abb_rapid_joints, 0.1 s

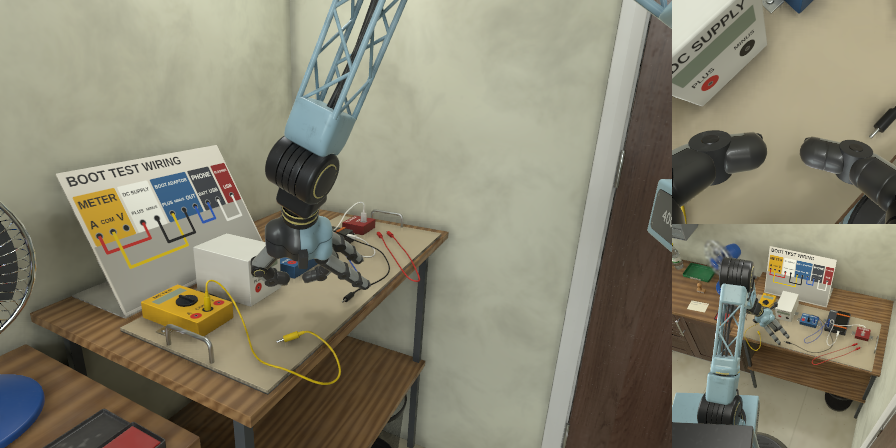R joints 9 47 8 111 -81 32 -135, 724 -143 75, 21 -44 -87, -90 -44 0, 23, tips 0 -24 158, 30 125 156, 0 22 160, -30 125 157. Torso joints 596. Base. Camera 449 605 452, 24 -92 -32, -97 -26 0
MoveAbsJ [8.6,47.0,8.3,111.5,-80.7,31.8,-135.4], vmax, fine, tool0;
g_MoveTo 22.5;
Set_thumb [0.0,-24.3,158.2];
Set_index [30.3,124.7,156.4];
Set_middle [0.0,21.5,160.3];
Set_ring [-30.3,125.1,156.7];
Set_torso [596.1];
Set_base [0.0,0.0,0.0];

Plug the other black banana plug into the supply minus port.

MoveAbsJ [17.5,47.3,14.4,109.2,-65.4,32.7,-147.0], vmax, fine, tool0;
g_MoveTo 22.8;
Set_thumb [0.0,-24.2,158.3];
Set_index [30.3,125.3,156.3];
Set_middle [0.0,21.8,160.3];
Set_ring [-30.3,125.9,156.8];
Set_base [-0.1,0.0,0.0];
